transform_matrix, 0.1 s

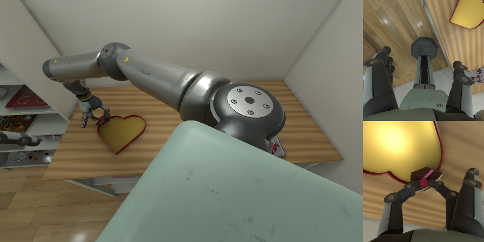R 692 -241 866, -1 0 -100, 56 83 -1, 15, tips 0 -17 144, 23 91 139, 0 16 147, -23 91 139. L 408 49 1225, 0 0 -100, 0 -100 0, 126, tips 0 76 145, 23 -74 147, 0 -74 147, -23 -74 147. Base. Head -60 54. Camera 92 -63 1467, 29 -51 -81, -87 -50 0
right matrix: -0.828 0.560 -0.010 0.692 0.560 0.829 -0.001 -0.241 0.008 -0.006 -1.000 0.866; gripper: 0.015; thumb: 0.000 -0.017 0.144; index: 0.023 0.091 0.139; middle: 0.000 0.016 0.147; ring: -0.023 0.091 0.139
left matrix: 1.000 0.001 -0.003 0.408 0.001 -1.000 0.001 0.049 -0.003 -0.001 -1.000 1.225; gripper: 0.126; thumb: 0.000 0.076 0.145; index: 0.023 -0.074 0.147; middle: 0.000 -0.074 0.147; ring: -0.023 -0.074 0.147
base: 0.000 0.000 0.000
head: -1.050 0.949

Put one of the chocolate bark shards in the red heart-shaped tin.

right matrix: -0.829 0.559 -0.005 0.694 0.559 0.829 -0.002 -0.241 0.003 -0.004 -1.000 0.861; gripper: 0.001; thumb: 0.000 -0.013 0.143; index: 0.023 0.093 0.137; middle: 0.000 0.010 0.145; ring: -0.023 0.093 0.137
left matrix: 1.000 0.001 -0.004 0.408 0.001 -1.000 0.001 0.049 -0.004 -0.001 -1.000 1.226
head: -1.047 0.949
